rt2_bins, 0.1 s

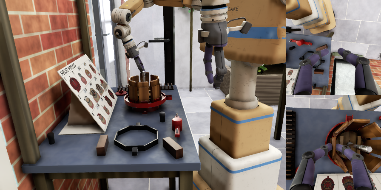R 300 -379 163, -37 15 -91, 36 93 1, 3, tips 0 -9 145, 0 11 146. L 310 246 276, -9 -6 -99, 23 97 -8, 22, tips 0 19 146, 0 -19 146. Base. Camera 651 739 441, -27 -91 -32, -95 31 -5

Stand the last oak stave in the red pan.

0 128 128 126 128 128 128 255 128 128 128 128 128 128 128 128 128 128 128 128 211 128 128 128 128 128 128 128 128 128
